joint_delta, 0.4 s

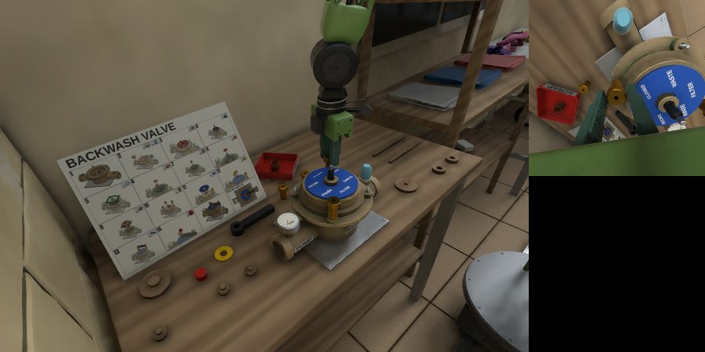R joints 3 53 113 0 14 158, 793 -35 137, 0 0 -100, -34 94 0, 34. Torso joints 861. Base. Camera 911 567 529, 7 -82 -57, -99 -1 -11

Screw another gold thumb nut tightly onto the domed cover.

R500500500498499119507 B500500500
